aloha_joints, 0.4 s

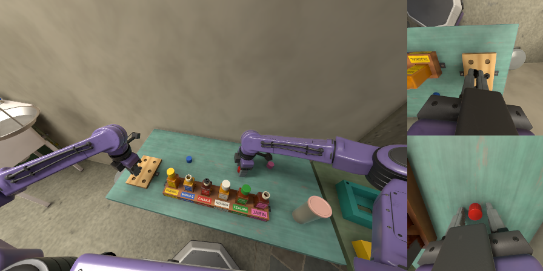R joints 103 37 61 102 -62 -79 -10, 489 -146 763, 0 0 -100, 100 6 0, 51. L joints 93 84 85 128 -57 -107 -123, 392 321 842, 0 0 -100, 35 94 0, 10. Torso joints 643. Base. Head 5 46. Camera 130 8 1360, 69 6 -72, 9 -100 0
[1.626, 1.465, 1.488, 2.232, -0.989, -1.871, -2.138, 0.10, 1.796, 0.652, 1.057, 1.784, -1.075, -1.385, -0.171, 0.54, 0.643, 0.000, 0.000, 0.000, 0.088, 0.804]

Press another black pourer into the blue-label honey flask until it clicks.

[1.782, 1.142, 1.569, 2.268, -0.696, -2.039, -1.684, 0.06, 1.797, 0.653, 1.058, 1.784, -1.074, -1.385, -0.171, 0.54, 0.643, 0.000, 0.000, 0.000, 0.090, 0.804]
